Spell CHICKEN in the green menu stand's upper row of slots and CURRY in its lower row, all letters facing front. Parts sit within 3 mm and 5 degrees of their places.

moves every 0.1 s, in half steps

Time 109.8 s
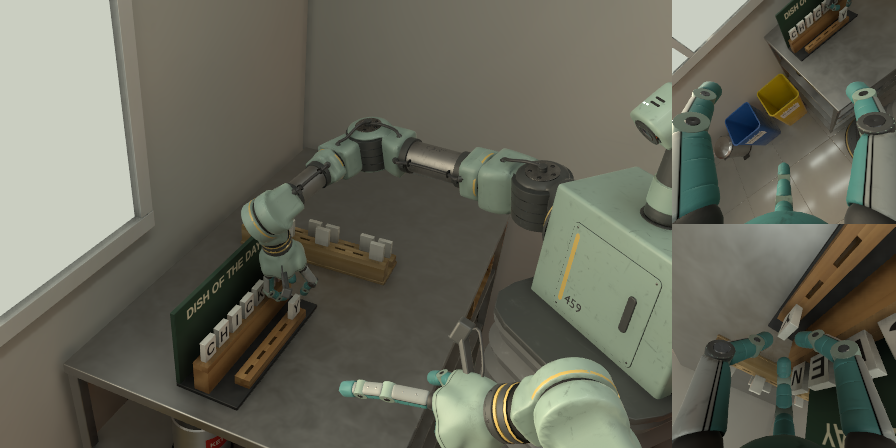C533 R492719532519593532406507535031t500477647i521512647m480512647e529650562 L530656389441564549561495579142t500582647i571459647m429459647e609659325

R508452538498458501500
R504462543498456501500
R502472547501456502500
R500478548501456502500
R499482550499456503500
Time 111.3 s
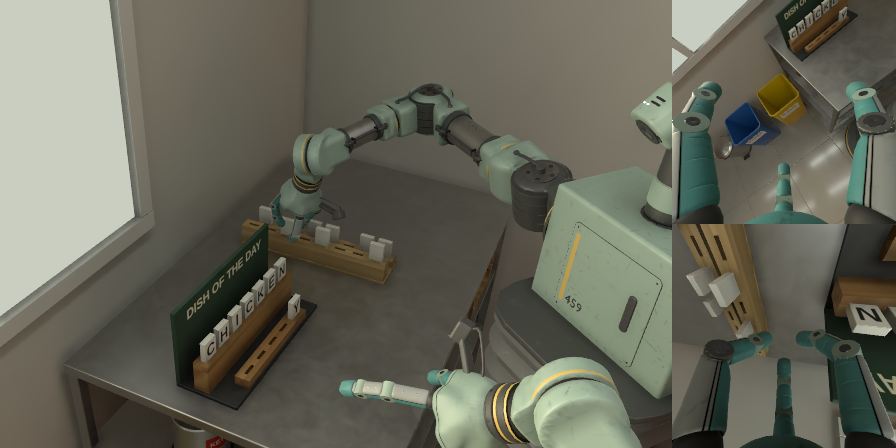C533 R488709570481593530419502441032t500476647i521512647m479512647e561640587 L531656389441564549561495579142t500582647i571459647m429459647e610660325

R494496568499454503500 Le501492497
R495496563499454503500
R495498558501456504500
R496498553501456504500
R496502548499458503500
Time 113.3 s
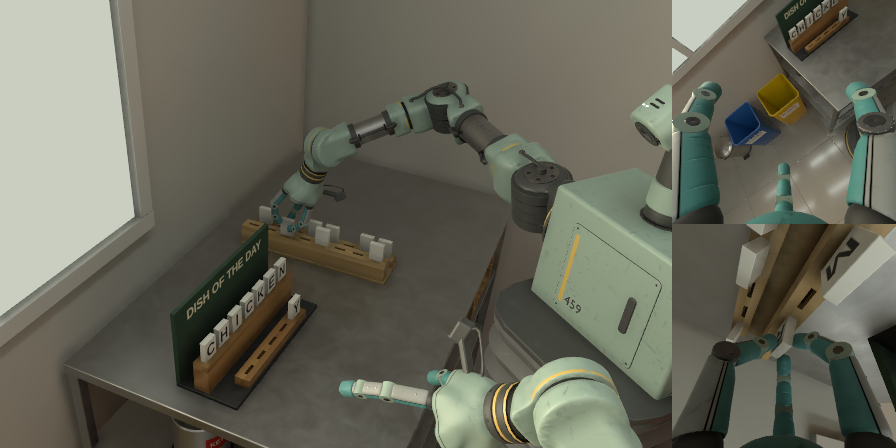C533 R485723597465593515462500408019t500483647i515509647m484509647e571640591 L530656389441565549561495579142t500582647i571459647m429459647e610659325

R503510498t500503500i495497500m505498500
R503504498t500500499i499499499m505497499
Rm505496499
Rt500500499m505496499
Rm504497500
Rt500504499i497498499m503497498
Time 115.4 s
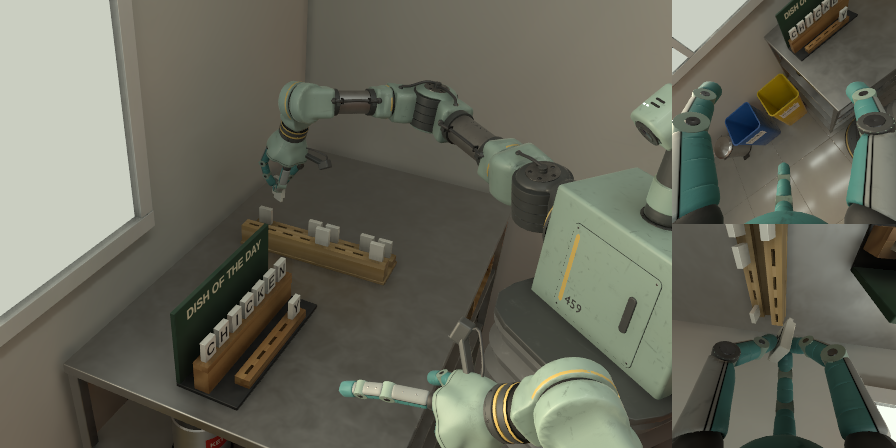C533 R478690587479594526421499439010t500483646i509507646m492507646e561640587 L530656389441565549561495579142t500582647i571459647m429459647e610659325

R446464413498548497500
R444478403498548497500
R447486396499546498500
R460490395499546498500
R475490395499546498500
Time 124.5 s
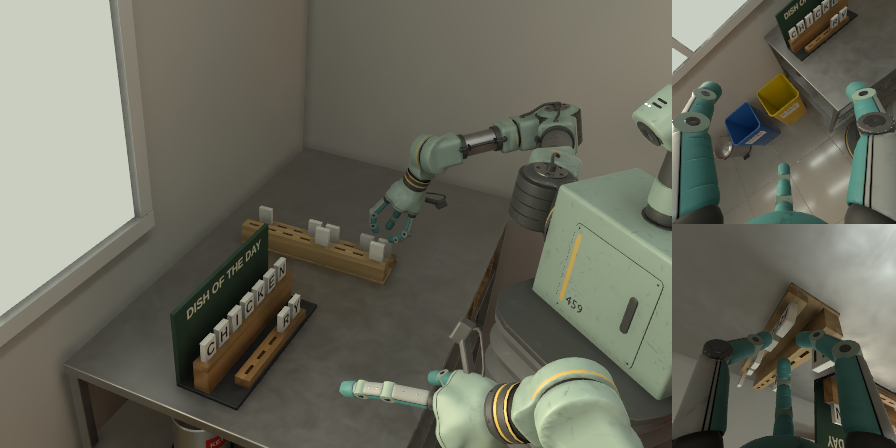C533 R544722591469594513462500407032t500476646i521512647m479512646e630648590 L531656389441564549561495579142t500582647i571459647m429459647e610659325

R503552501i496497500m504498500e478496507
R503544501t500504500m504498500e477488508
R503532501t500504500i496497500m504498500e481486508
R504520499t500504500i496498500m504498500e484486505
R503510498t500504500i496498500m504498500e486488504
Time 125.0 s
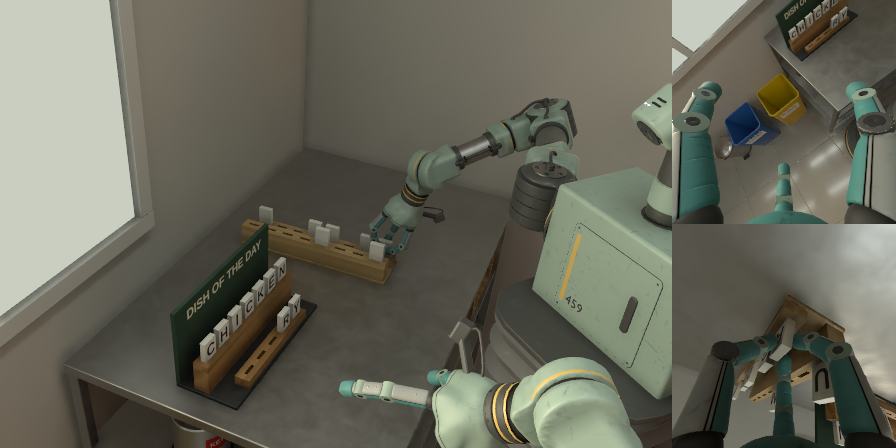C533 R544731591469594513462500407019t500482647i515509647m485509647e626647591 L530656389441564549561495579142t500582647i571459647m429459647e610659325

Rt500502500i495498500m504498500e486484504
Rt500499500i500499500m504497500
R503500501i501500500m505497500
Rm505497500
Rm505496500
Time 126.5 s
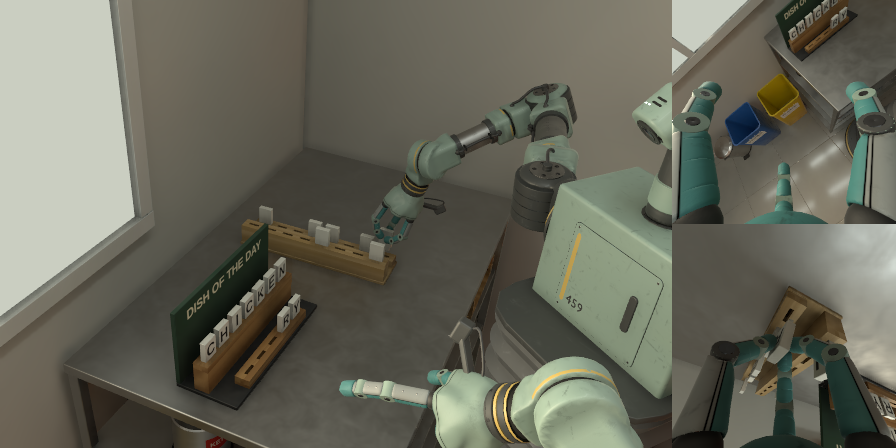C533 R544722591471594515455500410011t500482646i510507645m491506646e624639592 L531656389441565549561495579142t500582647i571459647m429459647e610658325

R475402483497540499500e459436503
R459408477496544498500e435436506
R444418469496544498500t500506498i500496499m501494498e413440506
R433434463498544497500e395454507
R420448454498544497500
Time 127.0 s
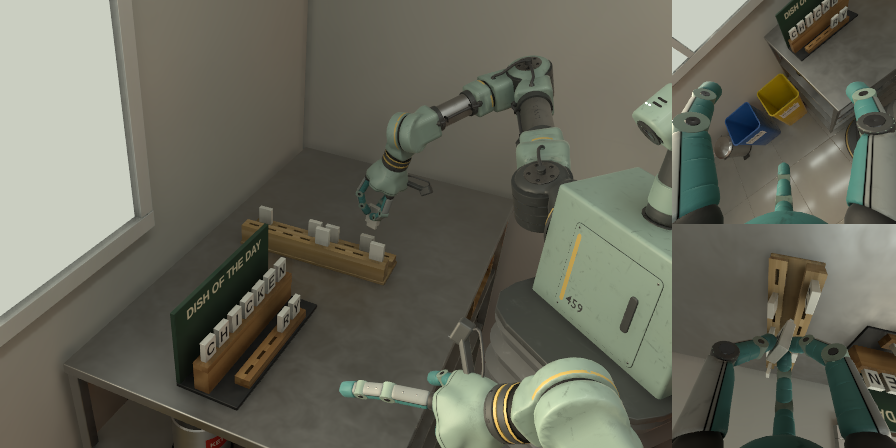C533 R532704585479595521429500430011t500482647i510506645m491505646e611625593 L531656389441565549561495579142t500582647i571459647m429459647e610659325

R408460450498546497500
R397470445496546498500e351498492
R395480437497546499500e350520486
R397482429497546499500e352536477
R407484422497546499500e359548470
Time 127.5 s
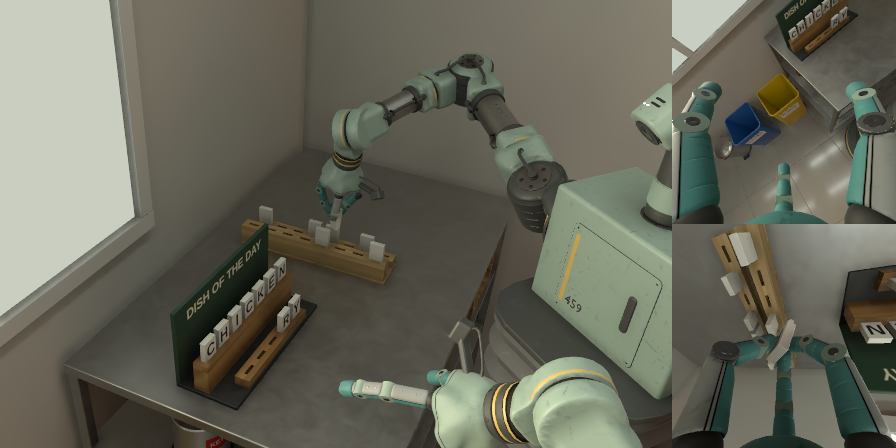C533 R509698572489596525409501459011t500482647i510506645m491505646e579625591 L530656389441565549561495579142t500582647i571459647m429459647e610658325

R417484416496546498500e367568465
R430484407496546498500
R441482402499544498500t500507497i501496500m501496499
R456484395499546498500
R467484388499546498500
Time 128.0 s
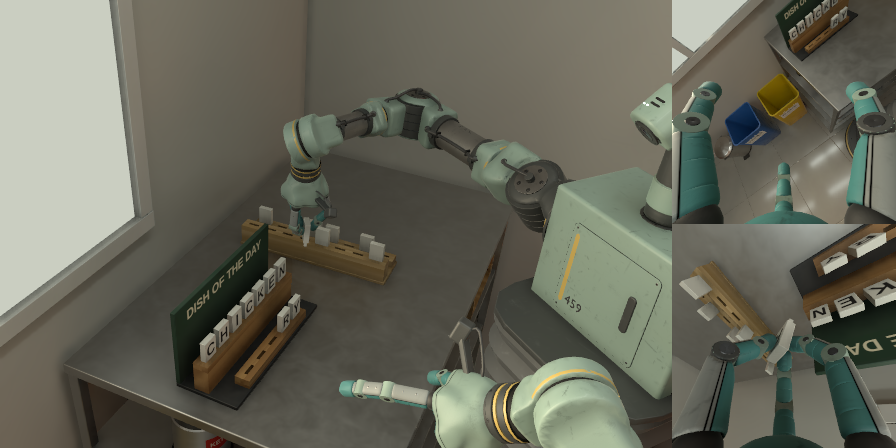C533 R495696553499597525401502489011t500482647i510506646m491506646e552642582 L530656389441565549561495579142t500582647i571459647m429459647e610658325

R477484381499546498500
R486484376499544498500
R491488377499544498500t500506498i496498498m505497498e414502420
R494496385499546498500e430484429
R494512399499544498500e441480436
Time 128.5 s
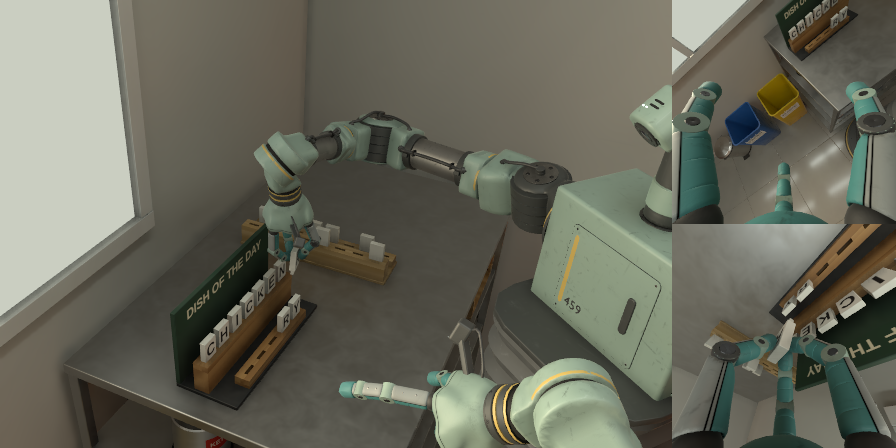C533 R491694526510597522403504523010t500482647i510507646m492506646e532649566 L530656389441565549561495579142t500582647i571459647m429459647e610659325

R490530411499542498500e452492441
R482556428497532499500e458514444
R476582444497520499500i497496498m503495497e465540446
R473602465e479564456
R471608485e489572464
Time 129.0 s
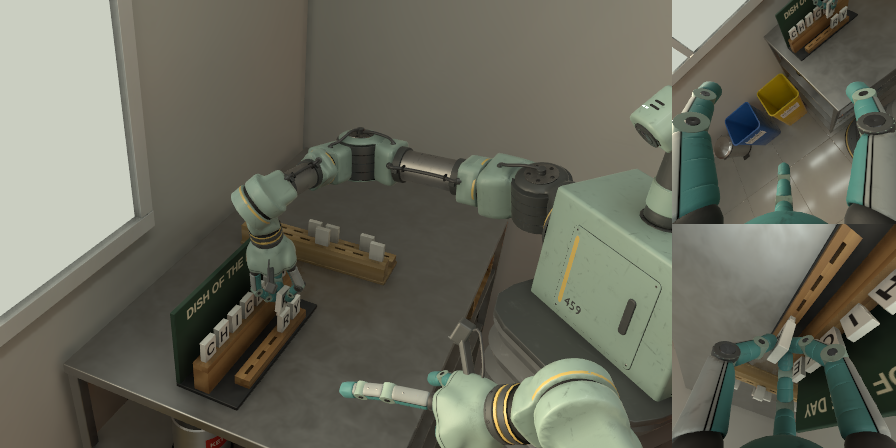C533 R486711511516597518410506544010t500482647i509506645m493506645e523653554 L531656389441565549561495579142t500582647i571459647m429459647e610659325

R476592499e495558474
R484570505
R491540504
R497518502
Ri499496499m502495498
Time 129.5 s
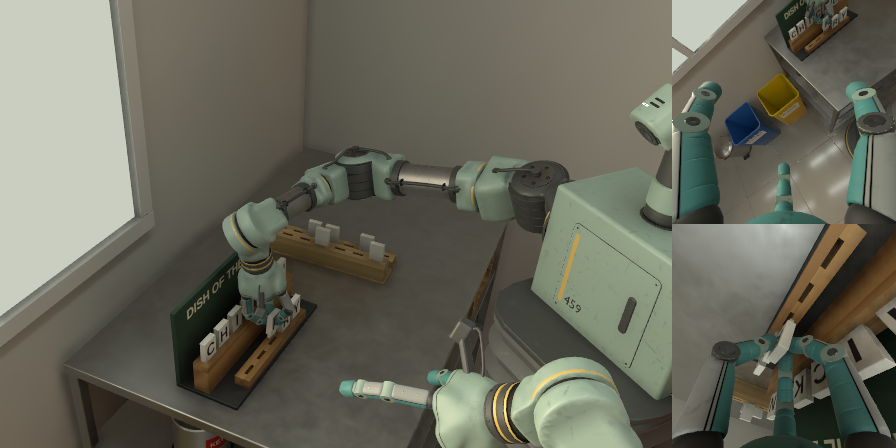C533 R482723511515597518410506544010t500482647i509506645m493506645e523662551 L531656389441565549561495579142t500582647i571459647m429459647e610658325

hold
hold
hold
R503500501
R503504501498500497500
R503508501495502496500
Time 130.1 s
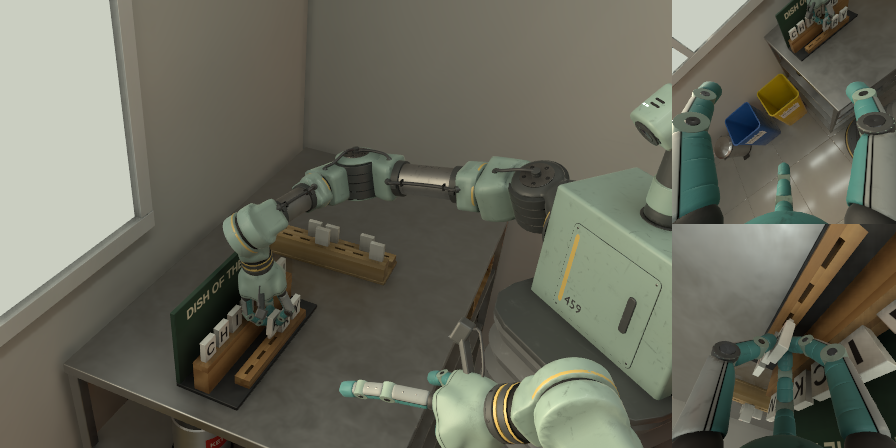C533 R482724512515597517410506543010t500482647i510506646m493506645e523662551 L531656389441564549561495579142t500582647i571459647m429459647e610658325

R502510499494502494500
R503510501492502495500
R504510502492500498500
R506510506494500502500
R505506508m501495498
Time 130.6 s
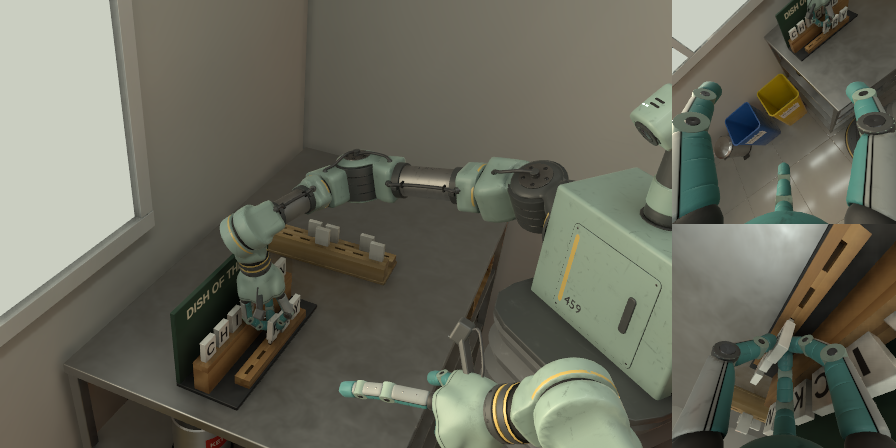C533 R482727512518598512411511544010t500482647i510506646m493506645e524664552 L530656389441564549561495579142t500582647i571459647m429459647e610658325

R506504506500500500500
R502502499508500497500
R500504493517500494500
R497506488521500491500
R498506489519500492500
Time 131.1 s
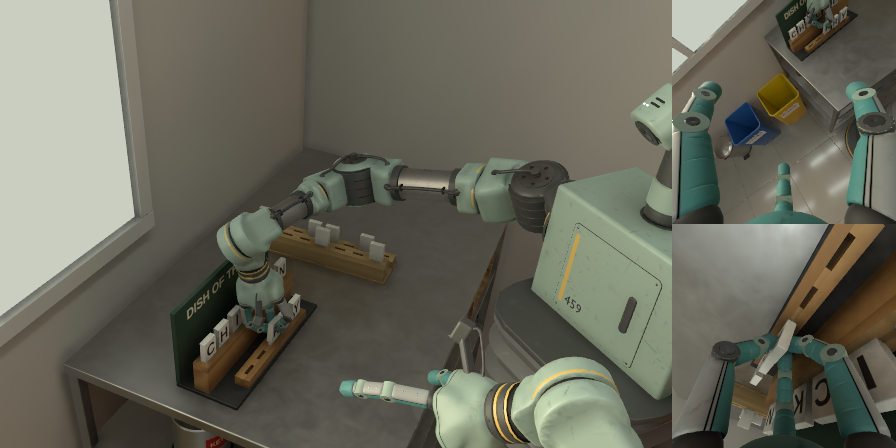C533 R482729512520596517411511544010t500482647i509506645m492506645e522664548 L531656389441565549561495579142t500582647i571459647m429459647e610658325

R499506491513500494500i497498498m504497498
R501506494
R503504498
hold
hold
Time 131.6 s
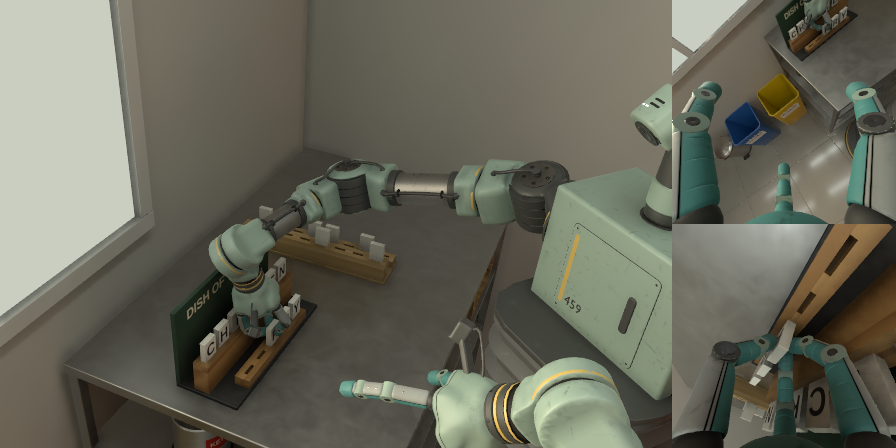C533 R482730511524594524411511545009t500482647i509506645m493507645e520665544 L531656389441564549561495579142t500582647i571459647m429459647e610658325

Ri498497499m503495498
R502500499
hold
Rt500504498i499498499m502497498
R504498499t500501500i500499500m501499500
R504496499t500499500i501501500m499501500
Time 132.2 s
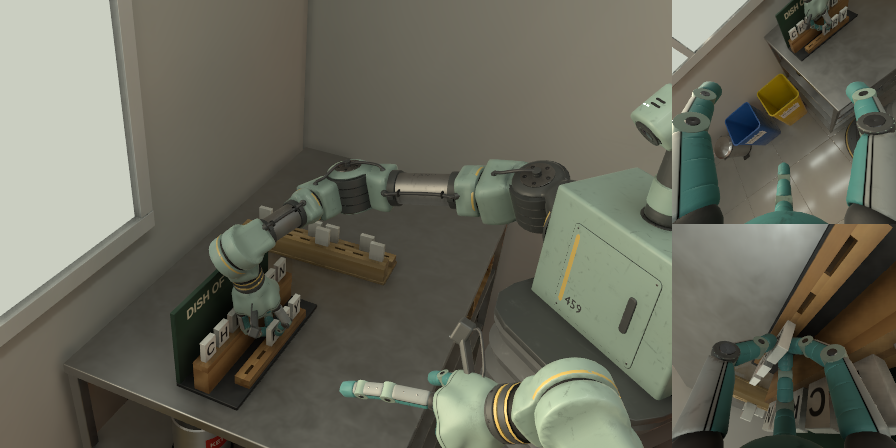C533 R482730511524594524411511545010t500482647i508506645m493507645e520665544 L531656389441564549561495579142t500582647i571459647m429459647e610658325

Rt500498500i502501500m498501500
R504490499t500497500i504502500m497502500
R504474499t500496499i506503500m495503500
R506452498501496502500t500496500i507503501m491504501
R515428497499486503500t500499500i506502501m492503501
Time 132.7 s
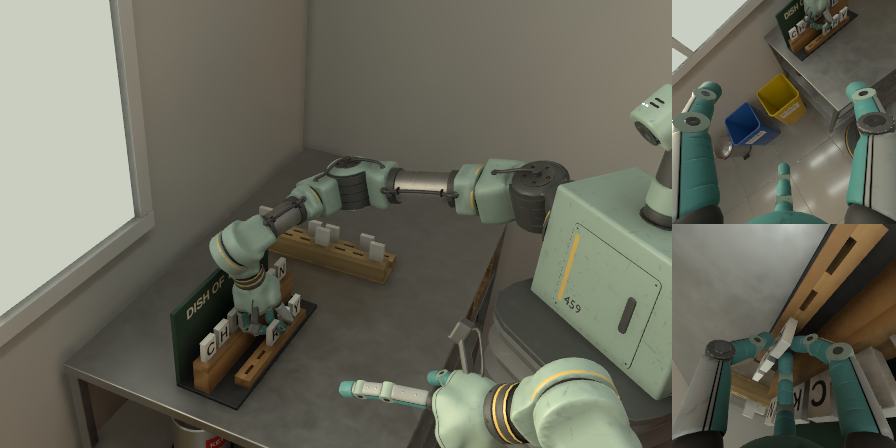C533 R482728510524594524411511545019t500478647i513509645m489509646e520663545 L530656389441565549561495579142t500582647i571459647m429459647e610658325

R525408498499474503500t500499500i507502501m492503501
R530400509499464503500i505502501
R529400522499458503500t500499500
R522412541499454503500m498500500
R512426559499454503500
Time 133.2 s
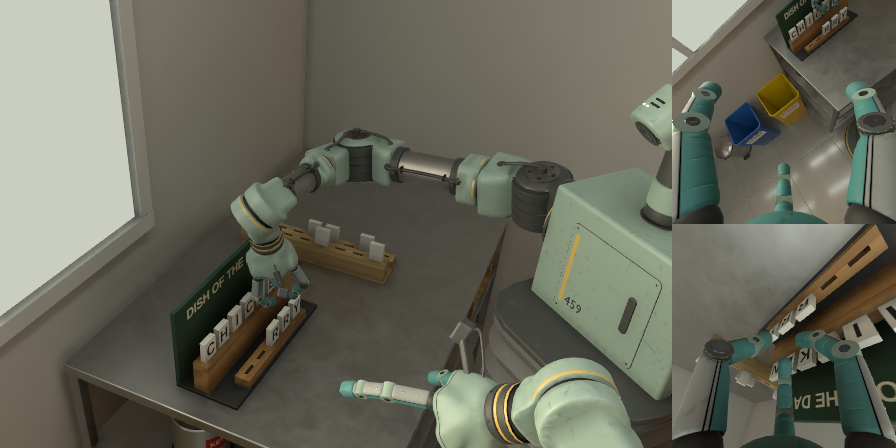C533 R487709512515595528403508523031t500476647i520512646m480513647e522651553 L531656389441564549561495579142t500582647i571459647m429459647e610658325

R500444581501454502500
R492458598501454502500
R483472614501456502500
R480482623499456503500
R485488627499456503500
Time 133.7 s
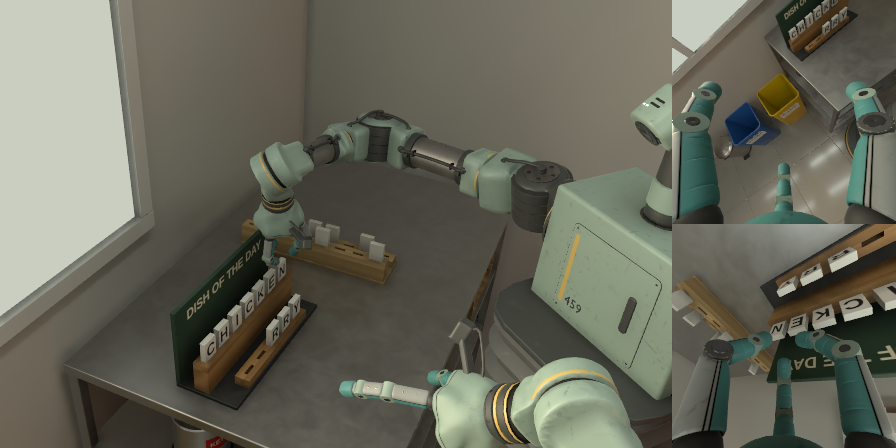C533 R484698535501595531401506485032t500476647i520512646m479512647e533648567 L531656389441564549561495579142t500582647i571459647m429459647e610658325

R497492624499454503500
R515492614499452503500
R530490602501452504500
R551488589501452504500
R568490575501452504500
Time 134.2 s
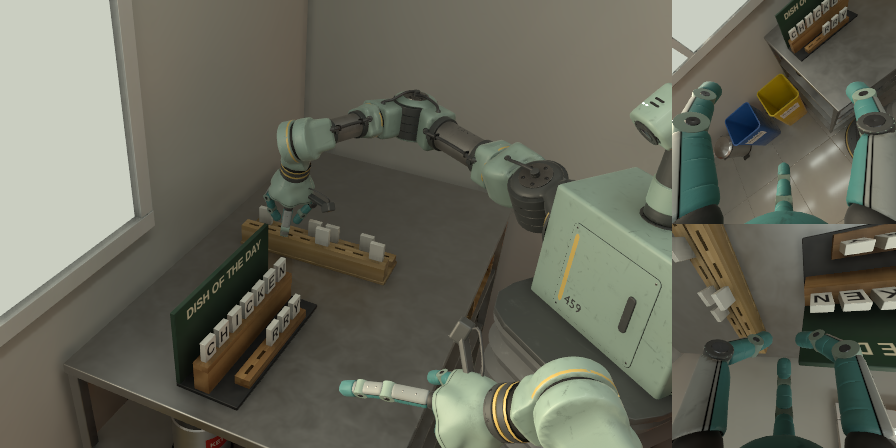C533 R487697560488595529413504451032t500476647i521512646m479512647e553641583 L531656389441565549561495579142t500582647i571459647m429459647e610658325

R589492564499452503500
R606492553499452503500
R620492541499454503500e644444538
R628494531499454503500e653462529
R628500524497454502500e656480520
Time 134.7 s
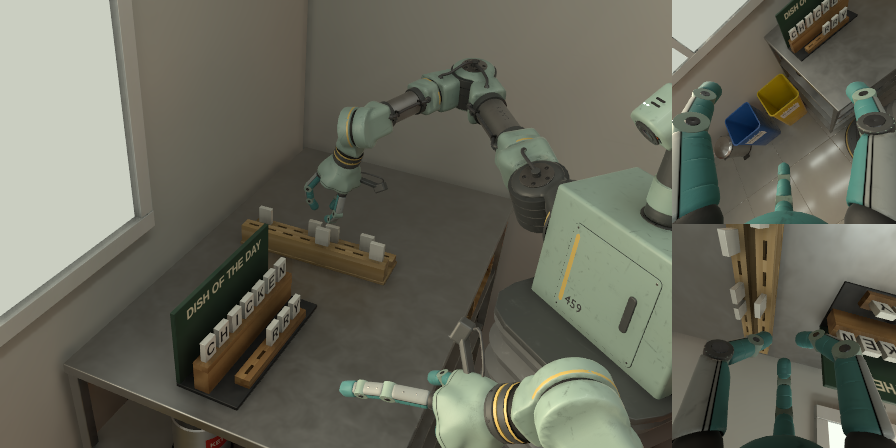C533 R507696571477595523433502426032t500476647i521512646m479512647e584627593 L531656389441564549561495579142t500582647i571459647m429459647e610659325

R623510520498454501500e652496511
R612526518498458501500e637514502
R598542515498464501500e619530496
R580566513498476501500e590542496
R560580508e558546498
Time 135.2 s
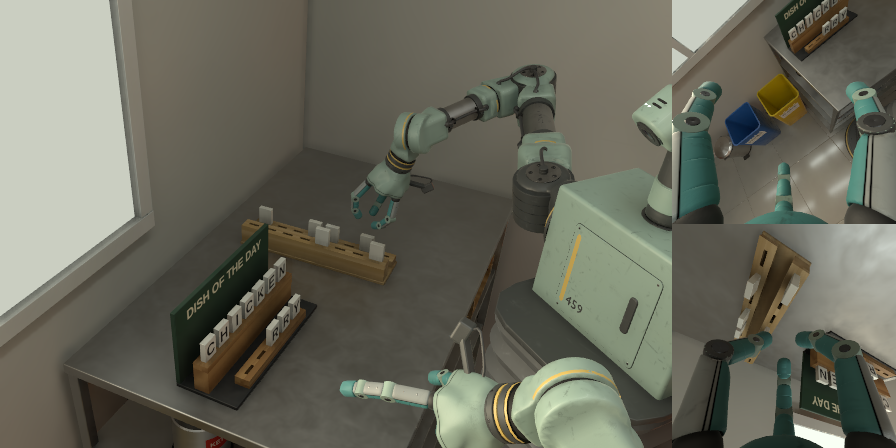C533 R533703575469594513461500408032t500476647i521512646m479512647e615631593 L531656389441564549561495579142t500582647i571459647m429459647e610659325

R537574505e524542501
R518554502e506534501
R508528502
R504512499
hold
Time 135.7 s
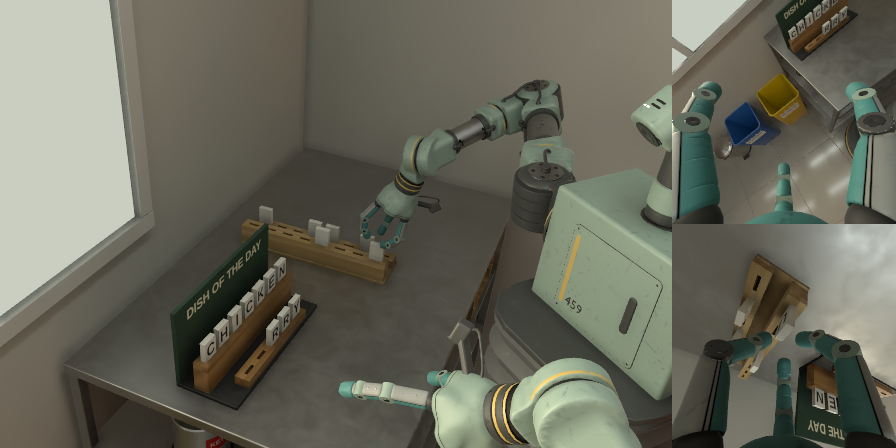C533 R538715576469594512462500407032t500476647i521512646m479512647e618637593 L530656389441565549561495579142t500582647i571459647m429459647e610659325

hold
hold
hold
R502500499
R502510499
R502522496t500504500i497498500m504498500
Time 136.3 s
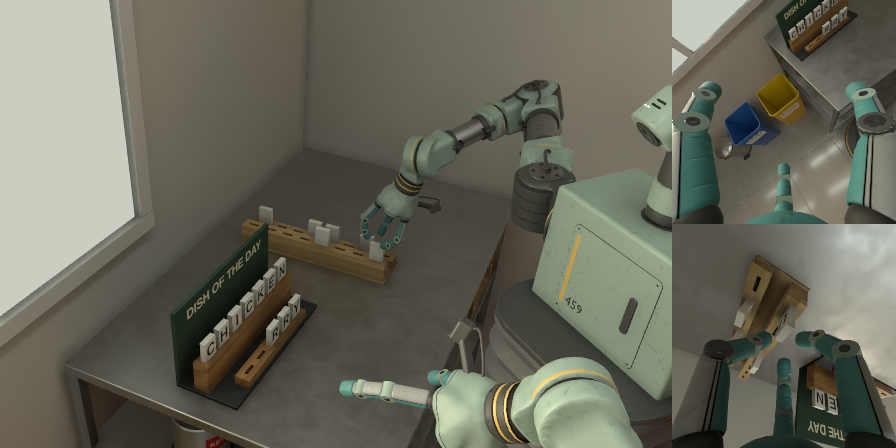C533 R538715576469594512462500407032t500476647i521512646m479512647e618638593 L531656389441564549561495579142t500582647i571459647m429459647e610659325

R503530498t500505500i496498500m504497500
R503534498t500505500i496498500m504497500
R502530499t500505500i496498500m505497500
R502520499t500505500i496497500m505498500e492520503
R503510501t500505500i496497500m505498500
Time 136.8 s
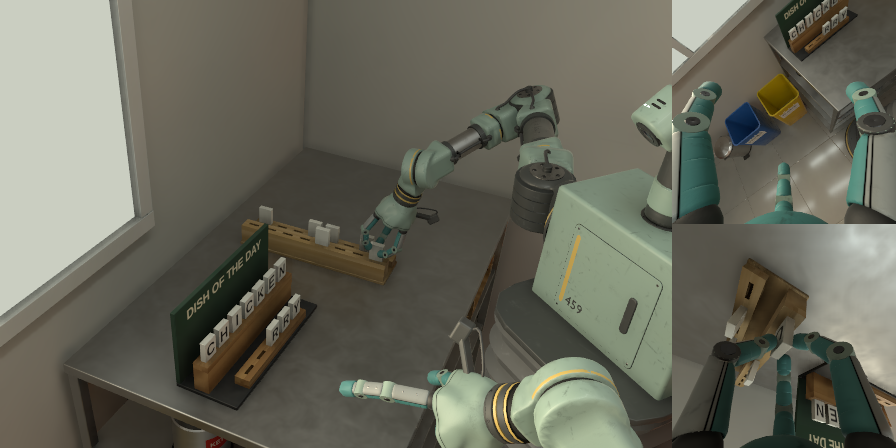C533 R538723576469594512462500407019t500483647i515509647m485509647e616641594 L531656389441565549561495579142t500582647i571459647m429459647e610659325

R503504501t500500499i496497500m505497500
Ri500500499m505496500
Rt500499499m505496499
Ri502501500m506496499
Rt500503499i497498499m504497498
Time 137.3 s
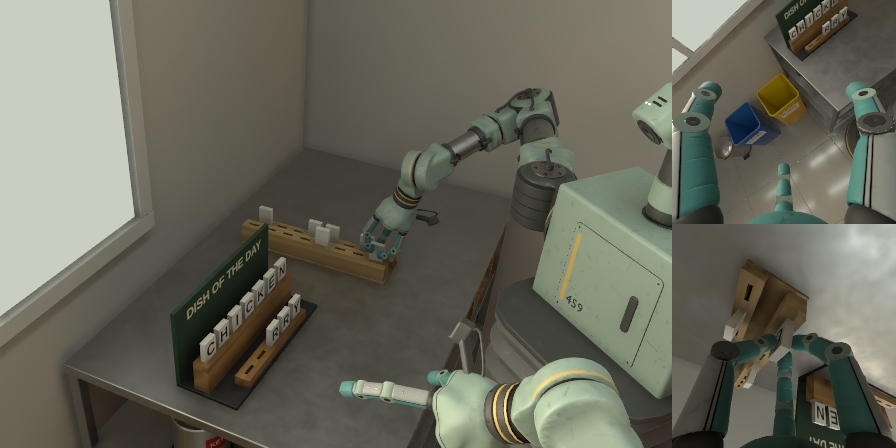C533 R538724576469594512462500407015t500481647i514508646m490507648e617642594 L531656389441565549561495579142t500582647i571459647m429459647e610658325

Rt500506498i493495498m506495496
Ri493496497
R504494499t500506498i496497498
R503490498500502500500t500505498i496497498m505495497
R502478499
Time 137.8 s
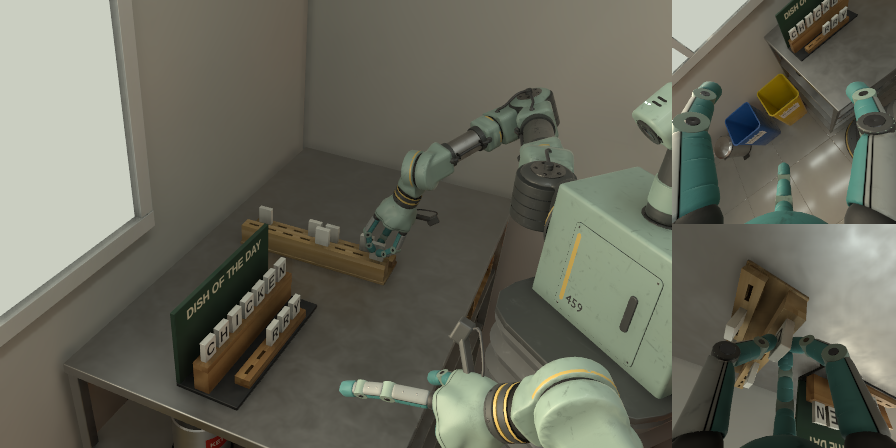C533 R538723576470594512462500408010t500482646i510507645m493506646e617642593 L531656389441565549561495579142t500582647i571459647m429459647e610658325

R497468495500504500500i497497499
R481460481500510500500
R462458463499518498500e432484509
R451462453499528498500
R448470453498538497500
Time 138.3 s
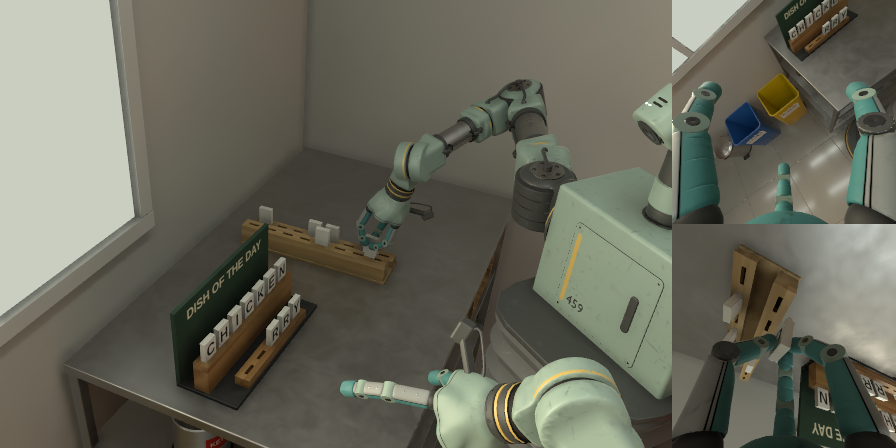C533 R532716571472595515453500412009t500482647i509506645m493506646e607638595 L531656389441564549561495579142t500582647i571459647m429459647e610659325

R446474454498544497500
R443476449498546497500
R438474445496546498500e372506483
R434472438496546498500i499497499m503495497
R433470434497546499500
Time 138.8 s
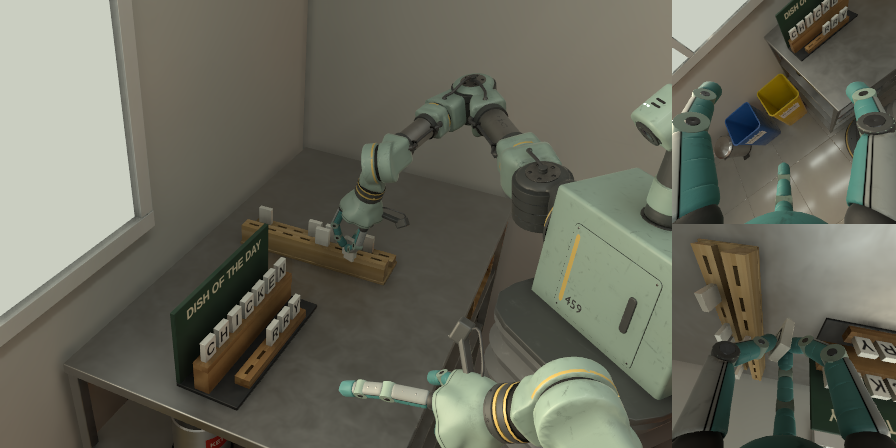C533 R520711561480596521428500430009t500482647i509506645m493506646e581637593 L530656389441565549561495579142t500582647i571459647m429459647e610659325

R433472429499546498500
R436472427498546497500
R441472424498546497500
R447472422498546497500
R450472420498546497500
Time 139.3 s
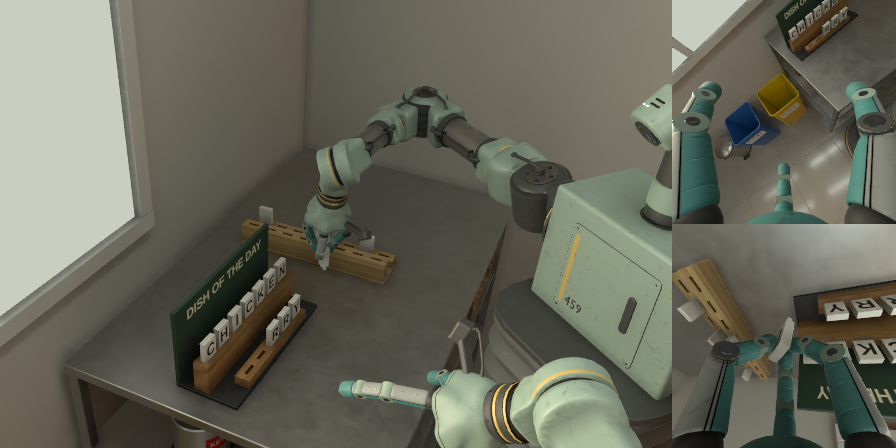C533 R504705544492597525407501463009t500482647i509506645m493506646e554642584 L530656389441565549561495579142t500582647i571459647m429459647e610659325

R454470418496546498500m502494498
R459470415497546499500
R464470411499546498500e412506424 Le498502501
R469472408499546498500
R472474409498546497500
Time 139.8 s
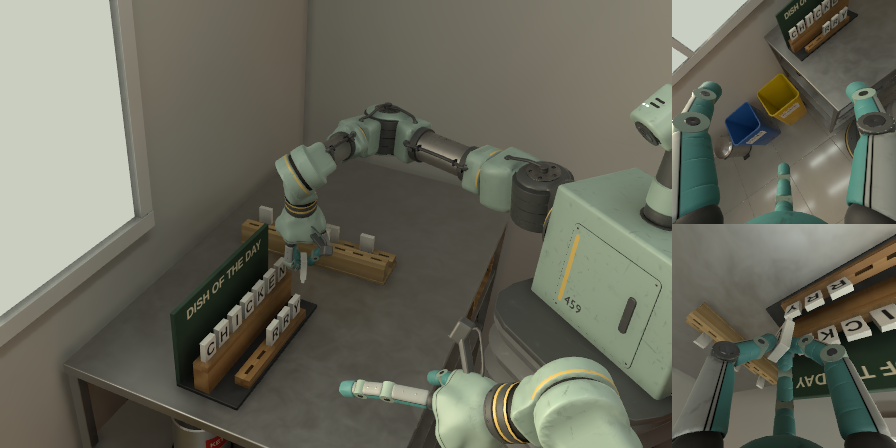C533 R494699525502597524400503497010t500482647i509506645m493506646e534646568 L530656389441565549561495579142t500582647i571459647m429459647e610659325

R475478411496546498500
R475486418496548498500
R476496427496546498500
R475510435498546497500
R473526444499540498500
